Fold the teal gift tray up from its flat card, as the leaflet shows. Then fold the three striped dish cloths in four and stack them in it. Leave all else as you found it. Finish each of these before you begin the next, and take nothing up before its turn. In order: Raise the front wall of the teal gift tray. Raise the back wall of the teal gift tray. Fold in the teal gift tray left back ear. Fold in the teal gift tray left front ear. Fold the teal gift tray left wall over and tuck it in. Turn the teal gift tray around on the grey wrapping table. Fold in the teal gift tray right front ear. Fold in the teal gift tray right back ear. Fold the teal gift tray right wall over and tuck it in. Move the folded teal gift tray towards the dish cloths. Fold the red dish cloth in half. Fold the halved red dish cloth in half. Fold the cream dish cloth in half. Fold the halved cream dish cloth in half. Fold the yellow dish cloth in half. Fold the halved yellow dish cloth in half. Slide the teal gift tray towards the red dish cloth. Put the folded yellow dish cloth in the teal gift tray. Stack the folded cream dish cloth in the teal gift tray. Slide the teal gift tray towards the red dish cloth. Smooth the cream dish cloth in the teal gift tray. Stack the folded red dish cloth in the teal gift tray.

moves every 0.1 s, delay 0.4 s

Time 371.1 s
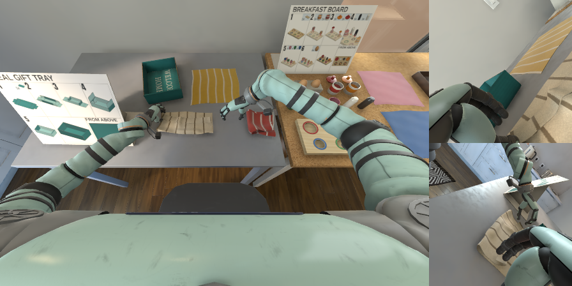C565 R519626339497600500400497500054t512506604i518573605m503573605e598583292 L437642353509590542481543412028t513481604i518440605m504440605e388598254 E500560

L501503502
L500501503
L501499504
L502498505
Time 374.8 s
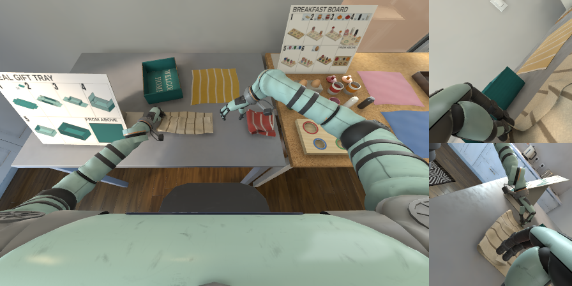C565 R519626339497600500400497500054t512506604i518573605m503573605e598583292 L436646356509587549485550415000t513459603i519458606m504466602e393604252 E500560

L501490501492498501500
L501489501492499501500
L501489501492499501500
L500489501493498501500
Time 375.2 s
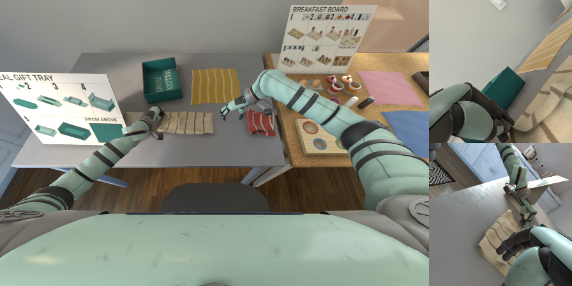C565 R519626339497600500400497500054t512506604i518573605m503573605e598583292 L436645356508588547485547413000t512458603i519457606m504468601e392603253 E500560

L500489501493498501500
L500490501493498501500
L500490502493498501500
L500489502493498501500i496524487
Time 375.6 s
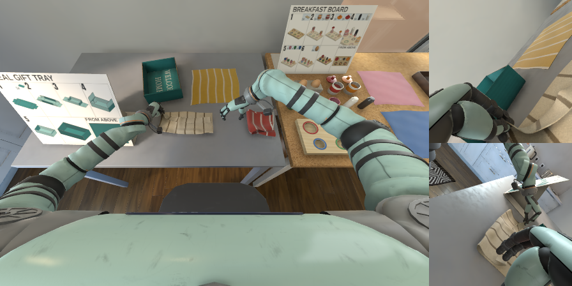C565 R519626339497600500400497500054t512506604i518573605m503573605e598583292 L436641357505593536486537408000t512458603i519457606m504468601e388597259 E500560

L500489502493498501500
L500490501493498501500
L500490501493498501500
L500490502494498501500
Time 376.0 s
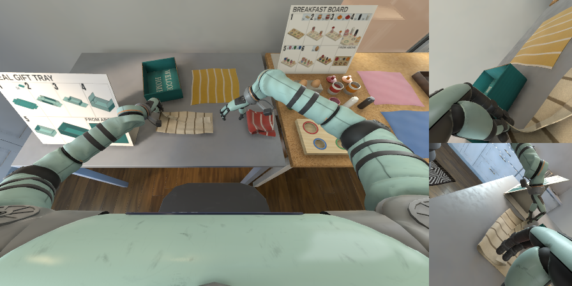C565 R519626339497600500400497500054t512506604i518573605m503573605e598583292 L436637358503597525489525404000t512457603i519457606m504468601e387591266 E500560

L500493501
L501496499499499500500
hold
L500499499
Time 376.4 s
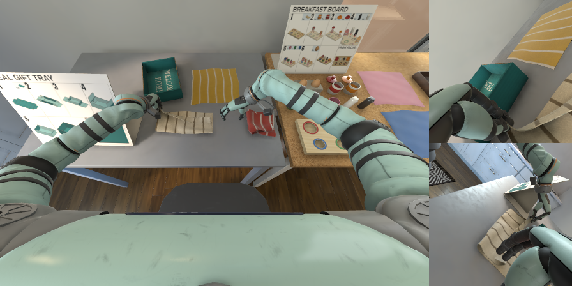C565 R519626339497600500400497500054t512506604i518573605m503573605e598583292 L436633358501599515492515401000t512457603i519456606m504468601e387587271 E500560

hold
hold
R495500500500506502500t500504500i500497500m500497500 L501497499499500500500
R488501502501512503500t500506500i500494500m500495500 L501496499
R486502503502514504500m500495500 L500495498
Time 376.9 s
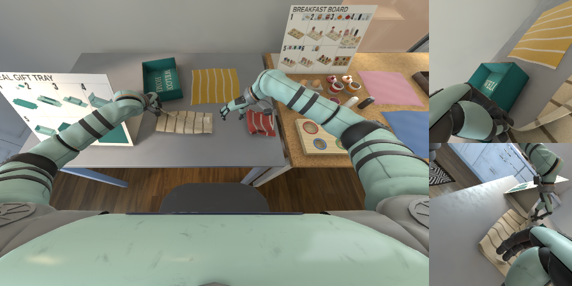C565 R519626339497600500400497500054t512506604i518573605m503573605e598583292 L436633358501599514493514401000t512457603i519456606m504468601e387587271 E500560

R486502502502514504500t500505500i500495500m500495500 L500495498499500500500
R487501502502515504500i500498500m500499500 L500495498
R487502502502515504500t501514498i500491499m500495499 L501495499499500500500
R487503502502514504500t500501500i500499500m500499500 L501496499
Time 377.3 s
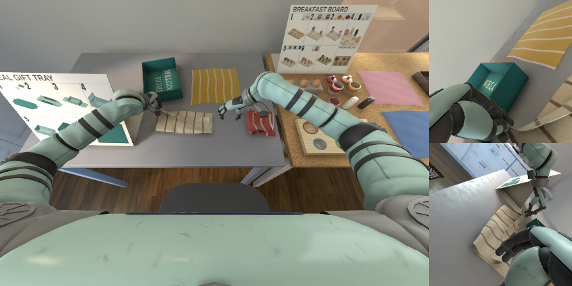C565 R516626340494600501401494512047t513510604i518569605m503569605e597584291 L436632358501599513493513401000t512457603i519456606m504468601e387587272 E500560

R487502503503514504500t501511498i500492499m500494499 L501496499499500500500
R486502502503514504500t500495501i500503501m500500501 L501496498
R486502502502514504500 L500496498499500500500
R486502502502515504500 L500495498
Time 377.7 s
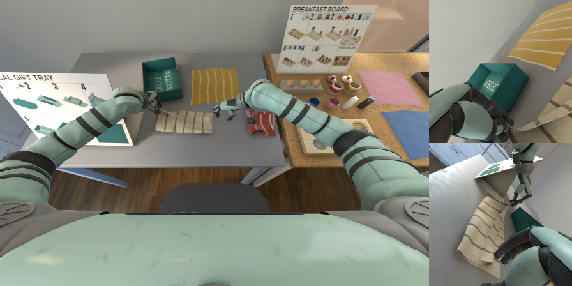C565 R510628341489599506407488534033t513518604i518562605m503565605e596589289 L436631358501599512492512401000t512457603i519456606m504468601e386586272 E500560

R486501502502515504500i500502500m500501500 L501495499499500500500
R486502502502514504500 L501496499
R486503502503514504500t500501500i500498500m500499500 L501496499499500501500
R486504501504514504500t500507499i500494499m500497499 L501495498499500501500
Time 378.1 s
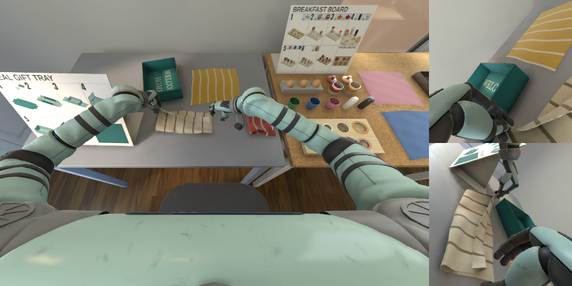C565 R502630343484598512419480555036t513515604i518564606m503564606e589597285 L436629358501599510492510401000t512457603i519456606m504468601e386585273 E500560

R486505500505514503500t500502500i500497500m500497500 L501495498499500500500
R485505499506513502500t500508499i500495499m500497499 L501495499498500500500
R485505499506513502500t500499500i500501500m500499500 L501496499
R485506499506513502500e474513484 L501496499499500500500
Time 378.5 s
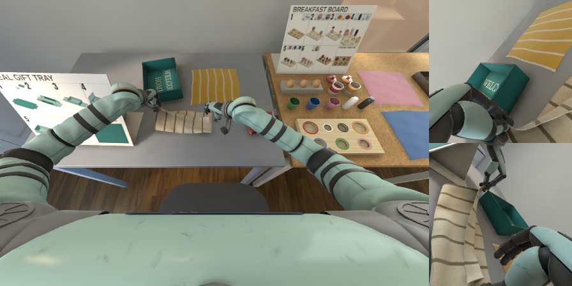C565 R497631345482597518432474569036t513515605i518563606m503564605e583604281 L436628357501600509492509401000t512457603i519456606m504468601e386584273 E500560

R485506499506513502500e477509489 L501496498499500500500
R485506499505513503500e474508488 L501496498
R485506499505513503500e470508484 L501496499499500500500
R485506499506513502500e468506484 L501495499
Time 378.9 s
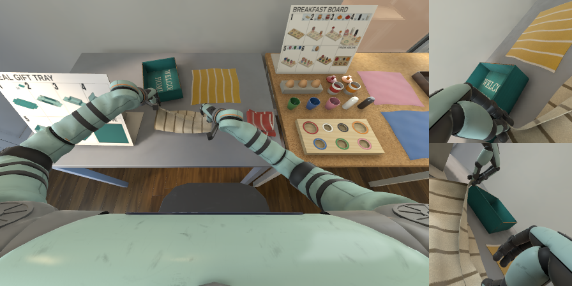C565 R489634345483594531451465580029t513519604i518560605m503561605e568613272 L437627357501600506492506400000t512457603i519456606m504468601e386583274 E500560

R485506499506513502500e468504486 L501496499499500501500
R485506499505514502500e471500492 L502496499499500501500
R486505499505513502500e476497499 L502496499499500500500
R491502499504507501500 L501497499499500500500
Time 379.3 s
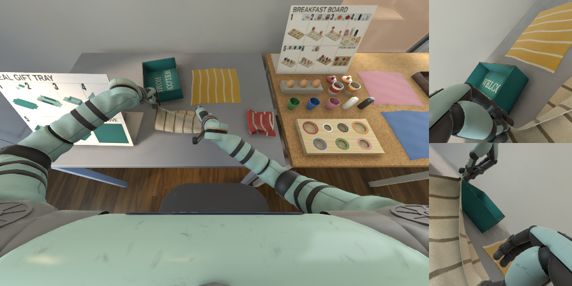C565 R483637346485591540467458584031t513518604i518561605m503561605e560616267 L437626357501600505492505400000t512457603i519456606m504468601e386583275 E500560

hold
hold
hold
hold
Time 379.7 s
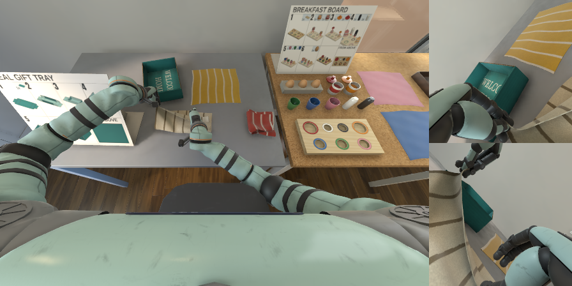C565 R477640346491587549484451586031t513518604i518561605m503561605e548617264 L437625357501600504492504400000t512457603i519456606m504468601e386582276 E500560

R498501501
R495503503e497495510
R494503504e497494512 L501498499
R495503504e496494511
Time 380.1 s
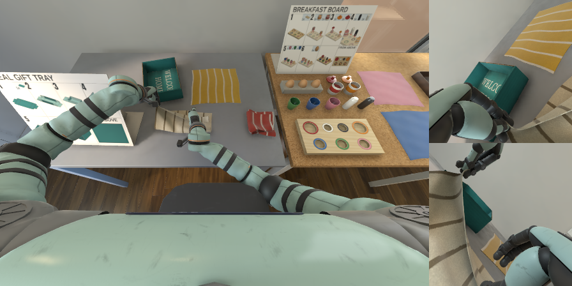C565 R476640346491587549485450585031t513518604i518561605m503561605e546616264 L437625357500600503492503400000t512457603i519456606m504468601e386582276 E500560

R495503504e496494511
R495502503500501500500e496494511
R496502503e497495510
R498502504e498495509
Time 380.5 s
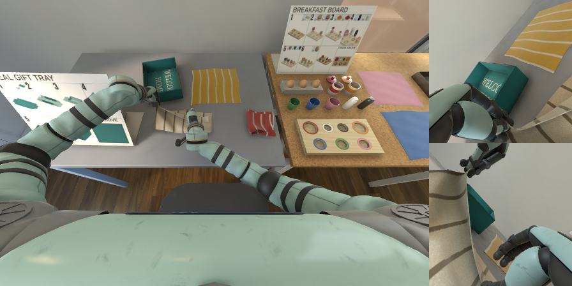C565 R474641348491587549485450585031t513518604i518561605m503561605e546615267 L437625357500600503492503400000t512457603i519456606m504468601e386582276 E500560

R498503504e499494509
R499503503e500494509
R500501504e500495509
R500499505e500494509
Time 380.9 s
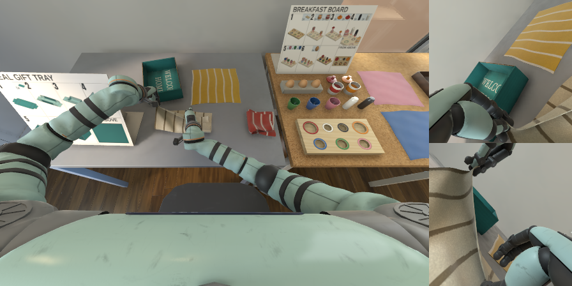C565 R472643350492587549486450585031t513518604i518561605m503561605e544612271 L437625357500600503492503400000t512457603i519456606m504468601e386582276 E500560

R500498505e500494510
R501498504e501494509
R501499505e500494509
R501499505e499493509
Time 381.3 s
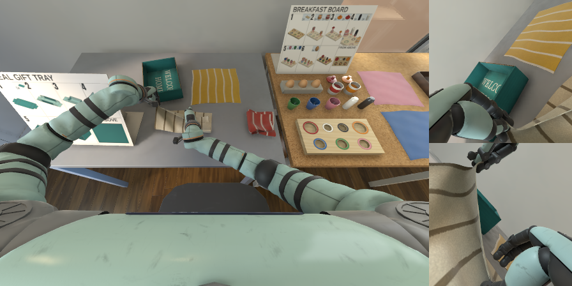C565 R471645352492587549485450585031t513518604i518561605m503561605e544610274 L437625357500600503492503400000t512457603i519456606m504468601e386582276 E500560

R500498505e499493509
R500498504e499494508
R500498502
hold
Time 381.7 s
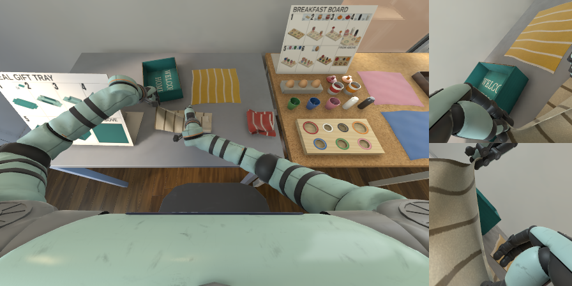C565 R471645355492587549486450585031t513518604i518561605m503561605e544607279 L437625357500600503492503400000t512457603i519456606m504468601e386582276 E500560

R501498499
hold
hold
R504498500
